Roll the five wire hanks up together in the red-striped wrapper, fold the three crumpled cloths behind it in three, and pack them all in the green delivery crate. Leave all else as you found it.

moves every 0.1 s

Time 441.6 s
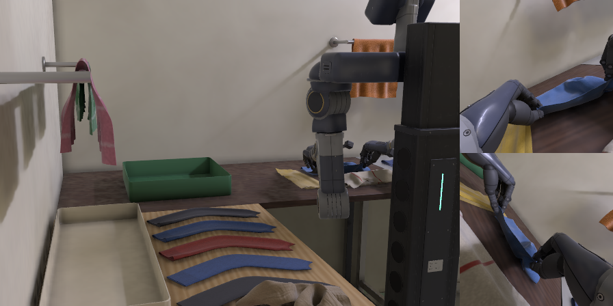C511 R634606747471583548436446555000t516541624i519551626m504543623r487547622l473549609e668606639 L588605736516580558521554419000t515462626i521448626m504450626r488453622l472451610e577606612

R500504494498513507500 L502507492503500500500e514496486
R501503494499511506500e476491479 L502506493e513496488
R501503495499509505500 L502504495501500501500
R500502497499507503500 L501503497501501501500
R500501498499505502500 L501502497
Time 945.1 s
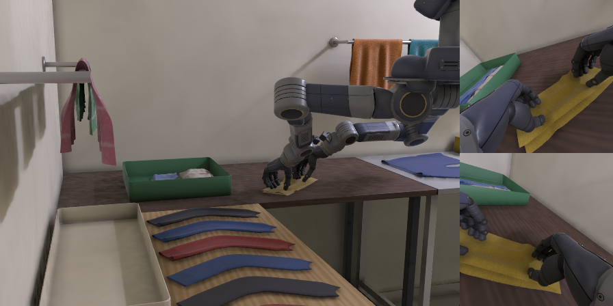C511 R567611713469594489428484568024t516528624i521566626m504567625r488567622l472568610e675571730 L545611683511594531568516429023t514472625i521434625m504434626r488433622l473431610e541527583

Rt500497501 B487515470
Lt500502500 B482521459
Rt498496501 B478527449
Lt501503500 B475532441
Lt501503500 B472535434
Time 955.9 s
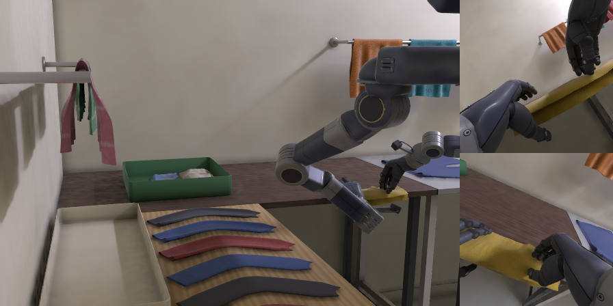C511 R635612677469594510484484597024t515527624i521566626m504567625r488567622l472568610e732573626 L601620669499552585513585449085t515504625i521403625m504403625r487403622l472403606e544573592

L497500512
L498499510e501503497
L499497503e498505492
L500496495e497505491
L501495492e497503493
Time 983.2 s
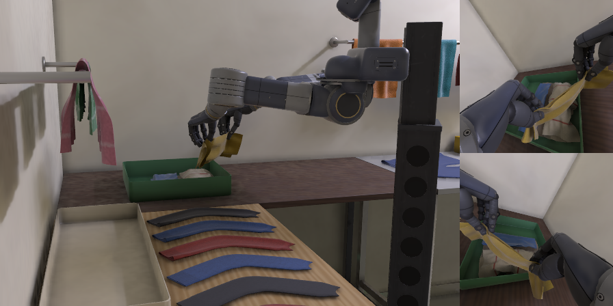C511 R497570706474595481405479525000t515536625i520550626m503551626r488546622l473549609e602523753 L480570672501595532575520437000t516464625i524450626m504451626r487453622l472451609e500519561

R515499516500505500500 L510499520500505500500e496500518 B500500523
R515499517500505500500 L509499520500504500500e496502518 B500500524
R515500517500505500500 L509500520501504500500e497501518 B500500524
R515499517500505500500 L509500520501505500500 B500500524
R516499517500504500500 L510499520500505500500 B500500524
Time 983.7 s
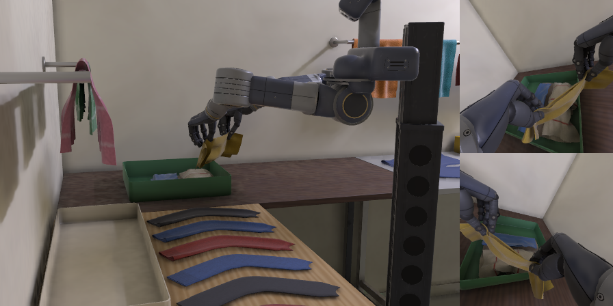C511 R497570706474595481406479526000t515536625i520550626m503551626r488546622l473549609e602523752 L480570673501595532575520437000t516464625i524450626m504451626r487453622l472451609e503519561

R516499517500504500500e522496498 L511499520500505500500 B500500524
R516499517500505500500e520495497 L510499520500505500500 B500500524
R515499517501505500500 L510500520500505500500 B500500524
R515500517500505500500 L509500520500505500500 B500500524
R515499517500505500500 L509499520501505500500 B500500524
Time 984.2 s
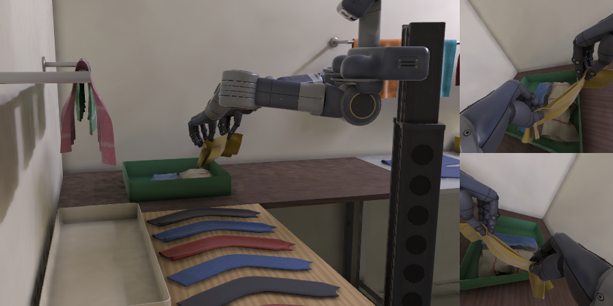C511 R497570706474595481406479526000t515536625i520550626m503551626r488546622l473549609e603522751 L480570673502595531575520437000t516464625i524450626m504451626r487453622l472451609e507520562

R515499516500505499500 L510499519501504501500e498501517 B500500523
R515499515500504499500 L510499518500504501500e498500518 B500500522
R514499515500504500500 L509499517500504500500e498502517 B500500521
R513500515501504500500 L508499517500504500500e499501514 B500500521
R513500514501504500500 L508500516500504500500 B500500520
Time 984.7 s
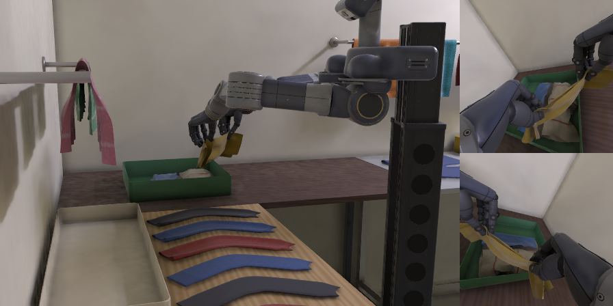C511 R497571706474595481406479526000t515536625i520550626m503551626r488546622l473549609e604522749 L480570673501595532575520437000t516464625i524450626m504451626r487453622l472451609e511521562

R512499512500504500500 L507499515500504500500 B500500519
R511498512500503500500e515496496 L508498514501504500500 B500500517
R511499511500503500500e514497496 L507499513501503500500 B500500516
R510499510500503500500e515498497 L507500512500503500500 B500500515
R509499509500503500500e512499497 L506500511500503500500 B500500514
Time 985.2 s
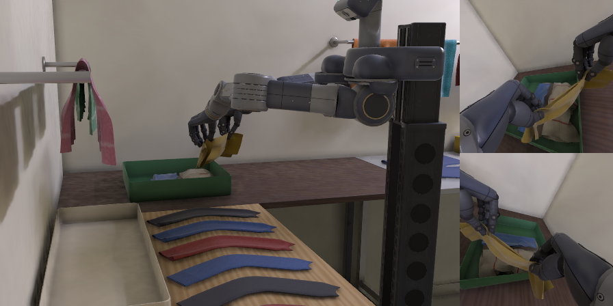C511 R497570706474595481406479526000t515536625i520550626m503551626r488546622l473549609e605521746 L480570673501595532575520437000t516464625i524450626m504451626r487453622l472451609e514522562

R508499508500502500500e511498497 L505499510 B500500512
R507499507500502500500e511499498 L504499508500502500500 B500500511
R507499506500502500500e507499497 L505500507 B500500509
R506499505e507499498 L504499506500501500500 B499500508
R505499504500501500500e504500498 L503499504500501501500 B500500506
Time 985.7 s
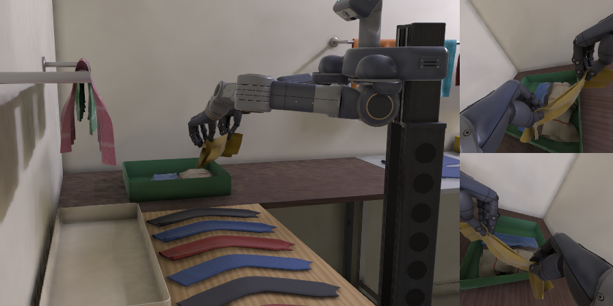C511 R497570706474595481405480525000t515536625i520550626m503551626r488546622l473549609e606520745 L480570673501595532576520438000t516464625i524450626m504451626r487453622l472451609e516522563

R504500503e504497499 L503499502 B500500504
Re501490499 L502499501500501500500 B500500502
R501499500 L501499500
Re500495500
hold
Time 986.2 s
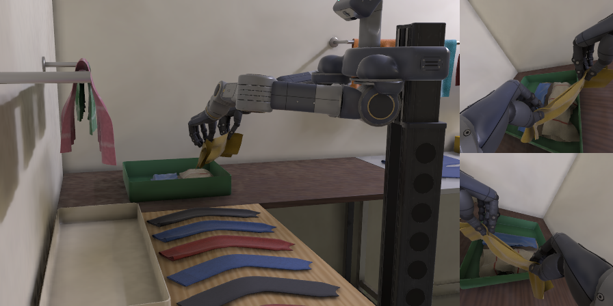C511 R497570706475595481405480525000t515536625i520550626m503551626r488546622l473549609e606517744 L480570673501595532575520437000t516464625i524450626m504451626r487453622l472451609e517522563

hold
hold
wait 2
R490499501501497501500 L495499498501496501500
R479500502501494502500 L488500498501492502500
R474500503501493502500 L485501498501491502500
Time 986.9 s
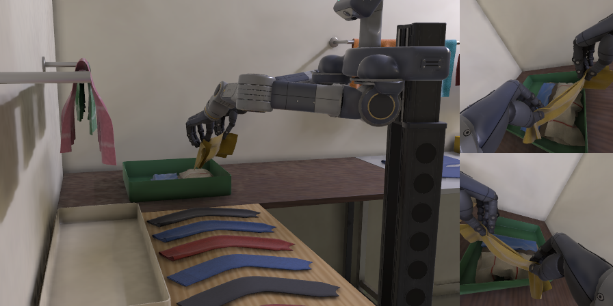C511 R491571707474594480404478520000t515536625i520550626m503551626r488546622l473549609e602518745 L476570672497595532579522443000t516464625i524450626m504451626r487453622l472451609e517522564

R474500503501492502500e477498505 L485500498501491502500
R475499502501492503500e475499503 L486499498501491503500
R475499502501492503500 L487499499501490503500
R475500502501492503500 L487500499501490503500
R474500503501492503500 L486500499501491502500e500499510
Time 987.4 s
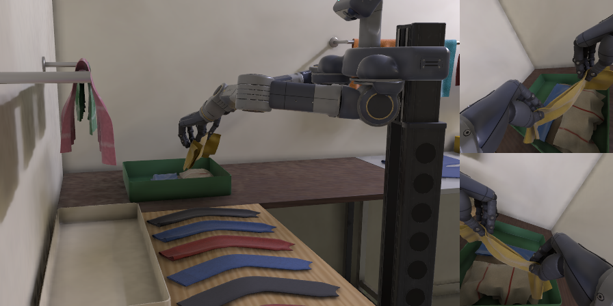C511 R478571708473594478404474506000t515536625i520550626m503551626r488546622l473549609e589519747 L468571672488594533586526457000t515464625i524450626m504451626r487453622l472451609e516522567

R474500502500492502500 L486500499501491502500
R475499502500492502500 L486500499501490503500
R475499502501492503500e476521500 L487501499500490503500
R474500502501492503500e476521499 L487500499500491503500
R474500501500492503500e474522497 L486500500501491502500e501502514
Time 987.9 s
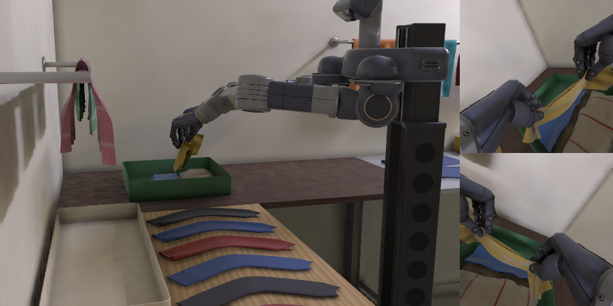C511 R462572710473593473405470490000t515536625i520550626m503551626r488546622l473549609e577530748 L459572672478593530592530474000t515464625i524450626m504451626r487453622l472451609e517523573

R474499500500492503500 L486500500501491502500
R474499501501492503500 L487499501500491503500
R476501500500492503500 L487501500500491503500
R479502499500494503500 L488501499500492503500
R482503499500496503500 L490503498500493503500
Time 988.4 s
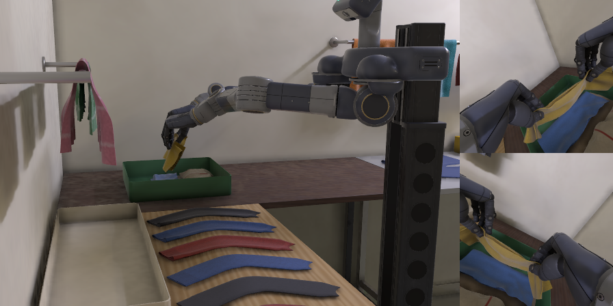C511 R448572710473591469409465477000t515536625i520550626m503551626r488546622l473549609e563541744 L451572672469591526593535489000t515464625i524450626m504451626r487453622l472451609e517524581

R483503498500496503500 L490504499501493503500
R483503498499496503500e480508491 L490504499501493503500
R483503498499497503500 L490504499500494503500
R483503498499497503500 L491504499500494503500m500507497
R483504498499496503500 L491504499500494503500
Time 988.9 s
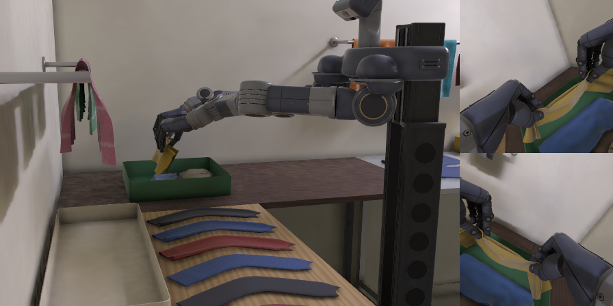C511 R438575709471589465413460471000t514536625i520550626m503551626r488546622l473549609e553546739 L444575672461589523592540501000t515464625i524450626m504451626r487453622l472451609e519528587

R483503498500496503500 L490504499500493503500
R483504498500497503500 L490504499500493503500
R484503498499497503500 L491503499500494503500
R491501498 L495502498
L500500498500499501500
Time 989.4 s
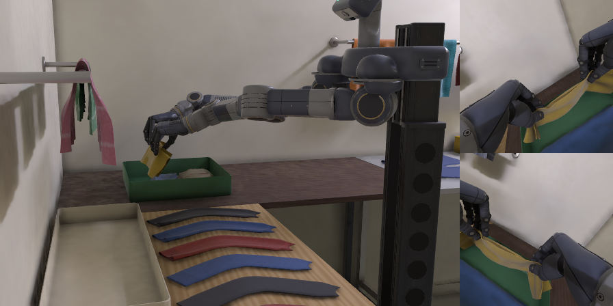C511 R430577708469587463416457467000t515536625i520550626m503551626r488546622l473549609e544549733 L439577672456588519590543509000t515464625i524450626m503451626r487453622l472451609e521531594

hold
L502498499
hold
hold
hold
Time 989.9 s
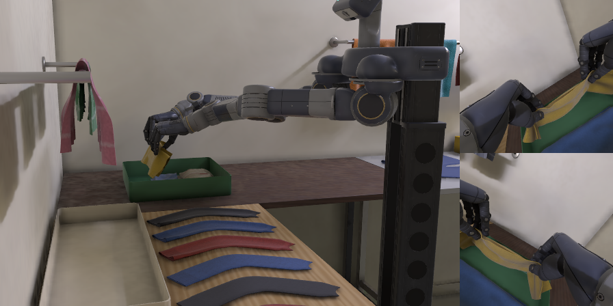C511 R430577708469588463416456467000t515536625i520550626m503551626r488546622l473549609e544549733 L439577672456588519590543509000t515464625i524450626m503451626r487453622l472451609e521531594

R502499498 L502499498
hold
L501498498
hold
hold
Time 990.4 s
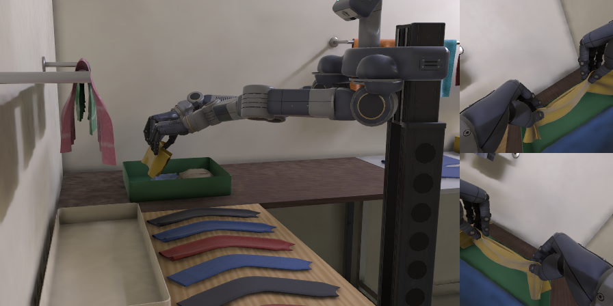C511 R430577708469588463416456467000t515536625i520550626m503551626r488546622l473549609e544549733 L439577671456588519590543509000t515464625i524450626m503451626r487453622l472451609e521531594

hold
hold
hold
hold
hold
hold
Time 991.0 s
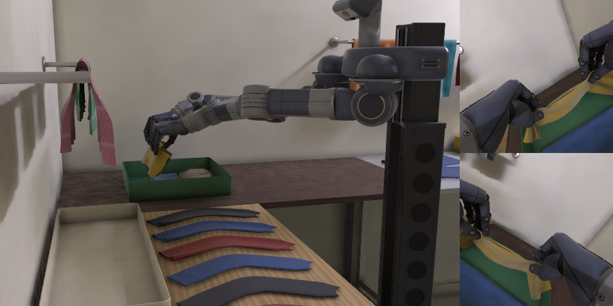C511 R430577708469588463416456467000t515536625i520550626m503551626r488546622l473549609e544549733 L439577671456588519590543509000t515464625i524450626m503451626r487453622l472451609e521531594

R498503498500500501500 L499504498
R496508498499501501500 L496509497501499501500
R494511497499501501500 L495511497501499502500e502506509
R494510498499501502500 L495511497500499502500
R495510497499501502500 L495510497500499502500
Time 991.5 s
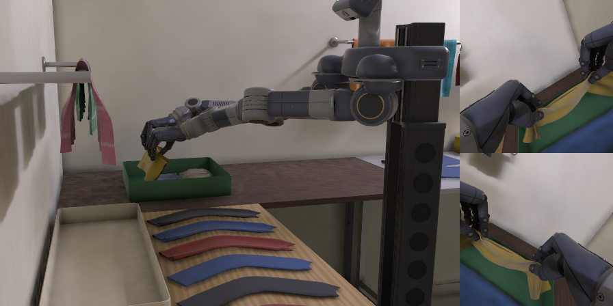C511 R427581708467586462417454469000t515536625i520550626m503551626r488546622l473549609e542552730 L437581671454587519589545511000t515464625i524450626m503451626r487453622l472451609e522533596

R496510497499502501500 L496510496500498502500
R499509499 L500509498
R503509500 L504510500
R506508500e502504500 L505509500
R507508500e503503501 L506508500
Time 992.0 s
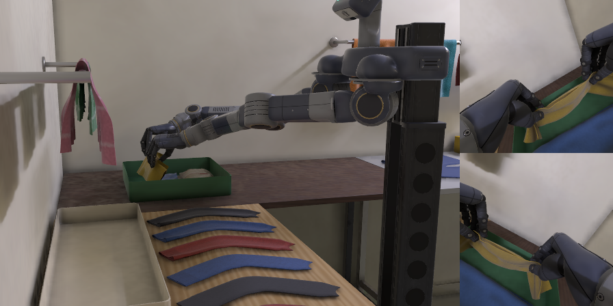C511 R427587707466586462416453471000t515536625i520550626m503551626r488546622l473549609e542556729 L436587671452586518588546512000t515464625i524450626m503451626r487453622l472451609e523537598

R508506501 L508506500
R510505501 L511504501
R511503501 L511503501
R512503502 L511503501
R511503501 L511504501
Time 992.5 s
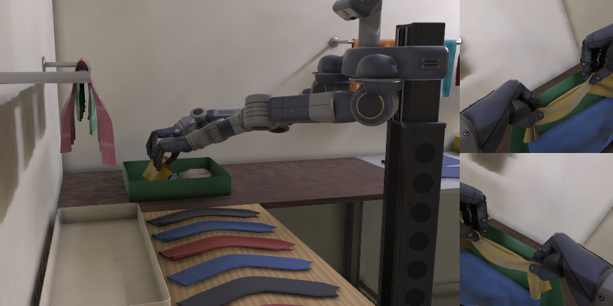C511 R432590709466586462416453471000t515536625i520550626m503551626r488546622l473549609e547559731 L441590672452586518588546512000t515464625i524450626m503451626r487453622l472451609e523538598

R510504501 L510504501
R509504501 L510504501
R510504502 L510504501
R510503501 L510504501
R509503501 L509503501
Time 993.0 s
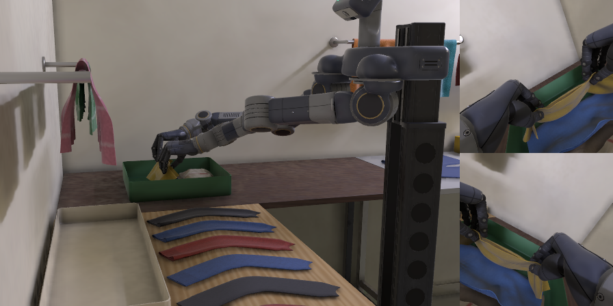C511 R437593710466586462416453471000t515536625i520550626m503551626r488546622l473549609e552561732 L446593673452586518588546512000t515464625i524450626m503451626r487453622l472451609e523539597

R506501501 L506502500
L503500499
R501499499
hold
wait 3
R505502500500500501500 L505503500501500501500
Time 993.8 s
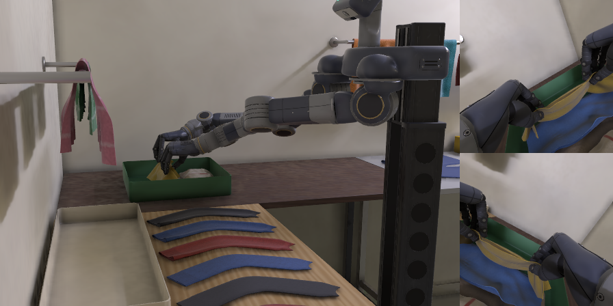C511 R438593710466586462416453471000t515536625i520550626m503551626r488546622l473549609e553562733 L447594673452586518588546512000t515464625i524450626m503451626r487453622l472451609e523539597

R509506501 L509506501e502500503
R511508502500500502500 L511508502500500501500e503502504
R511507502 L511507502499500502500e503504505
R509507501e506505501 L510508501
R507506500500499501500e504503500 L507505501500500501500
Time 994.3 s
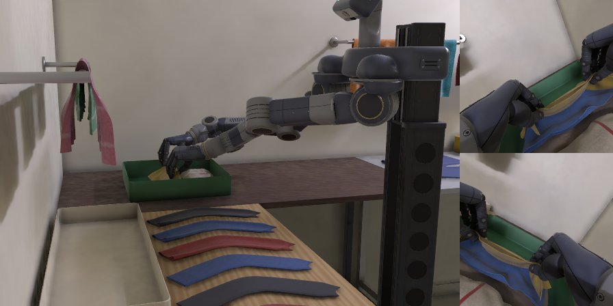C511 R442597711464585461417452471000t515536625i520550626m503551626r488546622l473549609e558566733 L451598674450585517587548512000t515464625i524450626m503451626r487453622l472451609e524540599

R507506501 L507505500500500501500
R507505501500500501500 L507506500500500501500
R504502500
R502500500 L502500499
R501499499
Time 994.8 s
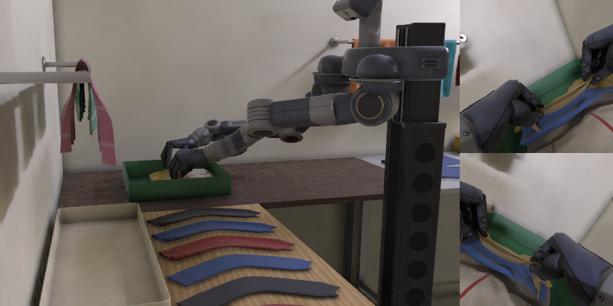C511 R444600712463584461418450471000t515536625i520550626m503551626r488546622l473549609e560568732 L453600675449584517586549512000t515464625i524450626m503451626r487453622l472451609e524542599

hold
L501499499
hold
Rt502520493i500489496m501494497r500501500 Li496511496m501506497l500499500
Rt502512495i500496498m501500498r499506500l499505500 L501499499500500501500t501487495i498503498m501499498r500494500l499495500
R500499499500500501500t501500498i500509501m501509499r499512500l498511501 Lt501499498i499492500m501489500r500490500l498485501
Rt500494499i499514500m501512500r500515500l499518501 L500499498t501506499i500488501m501489499r500487500l500485500
Rt500493500i500516500m500512500l500512500 L500499498500500501500t501508500i499489499m500487500r500492499
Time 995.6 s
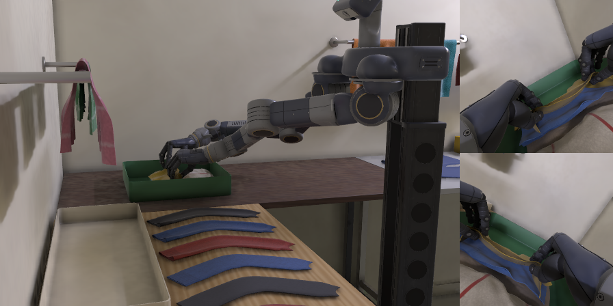C511 R444600712462584461419450471007t515535624i521556627m504559625r487558622l471560610e560568732 L453600675448584517586550512006t515464624i522444626m504443625r487443622l471439610e524542600

R501498499499500501500i500513499m500506500r500507500l501507499 L500498499i499490499m500492500r500492500l501494499
R500498498t500498500i500504499 Lt500502500i500495499m500496500
Rr500502500 L500498499i500498500
hold
Ri500499500 L500499498500500501500
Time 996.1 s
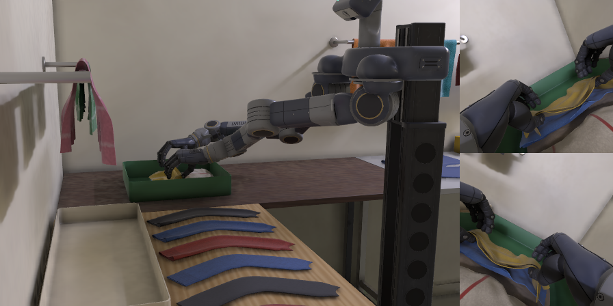C511 R444600712461583460419449471020t515530624i521565625m504565625r487565622l472567609e560569732 L453600675448584517585551512020t515471624i521436625m504435625r487436622l472433609e524542600

R501499499 L501499499
hold
hold
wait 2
R501498499501501501500t500492500i500507500m500507500r500507500l500507500 L501499499499499500500t500507500i500493500m500493500r500492500l500493500
R500498499502501502500t500490500i500510500m500510500r500510500l500510500 L501499499498499501500t500510500i500490500m500490500r500490500l500490500
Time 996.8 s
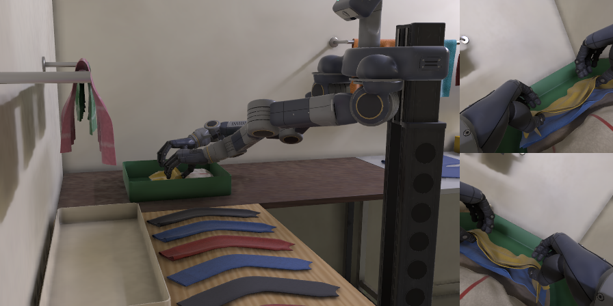C511 R443600712461583461419449472023t515528624i521566625m504566625r487567622l472569610e560569732 L452600675447583516585551512023t515472624i521434625m504434625r487434622l472431609e525542600

R500498498502501502500 L501499499498499501500
R500498498501501502500 L501498499497499501500r500496500
R500498498501501502500 L501498499497499501500
R501498499502501502500 L500498499498498501500
R501497499502501502500 L500499498498498501500
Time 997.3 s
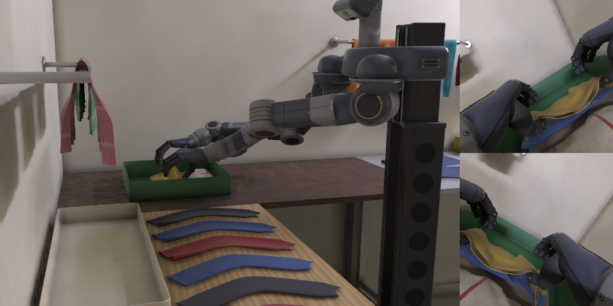C511 R443600711457583464420447472040t515520624i521574625m504574625r487575622l472577609e561570731 L452600675446583511584553511040t515480624i521426625m504425625r487425622l472423609e526543603

R500498499501501502500 L501499498498499501500
R500498500 L503499496
R500499502 L504499494499500500500
R501499504 L503499492
R501499504 L503499492
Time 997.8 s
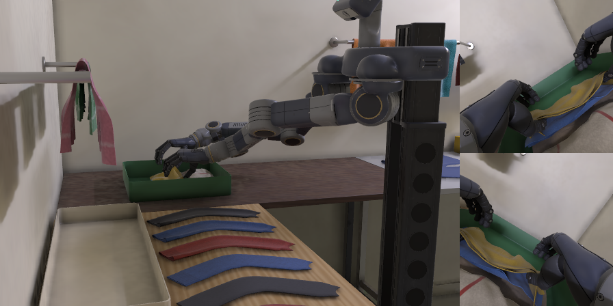C511 R442599712456583465421445472040t515520624i521574625m504575625r487575622l472577609e561570731 L453600672445583508583554511040t515480624i521426625m504425625r487425622l472423609e525542601

R501498505 L504498492
R501498504 L504498493
R501499504 L504499492
R500499504 L504500492
R500499504 L504499492
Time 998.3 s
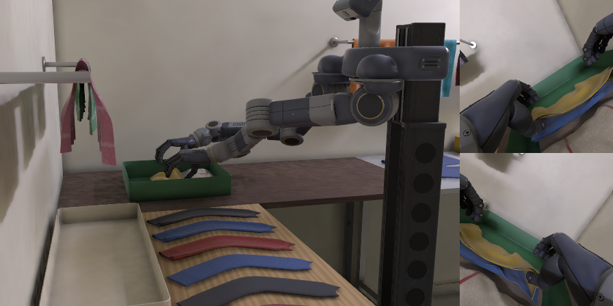C511 R442599715456582465421445472040t515520624i521574625m504575625r487575622l472577609e561570731 L455600669445583508583554511040t515480624i521426625m504425625r487425622l472423609e523541597

R501498503 L504499493
R501498501 L503499495
Le500497502
hold
hold
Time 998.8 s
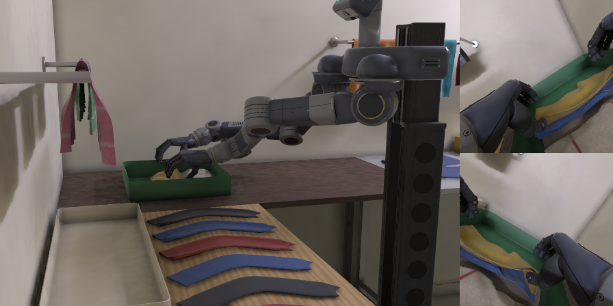C511 R442599716455582465421445472040t515520624i521574625m504575625r487575622l472577609e560570731 L455600667445583508583554511040t515480624i521426625m504425625r487425622l472423609e522540596

hold
hold
R505498500501500500500 L504498500
R508497501501500499500 L507497501
R509496502 L509496501501500499500
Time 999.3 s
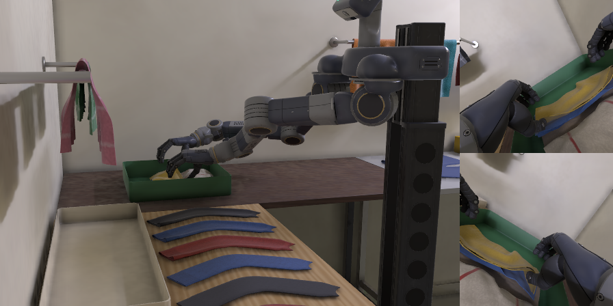C511 R444599717456583466421446471040t515520624i521574625m504575625r487575622l472577609e562570732 L457599667445583508583554511040t515480624i521426625m504425625r487425622l472423609e522540596

R508496501500500499500 L508496501
R508495500501500498500e505493507 L507495501500500498500
R508493501501500497500 L507493502500500497500
R508491501501500497500 L507492501501500496500
R508491501502500497500 L507492501501500496500
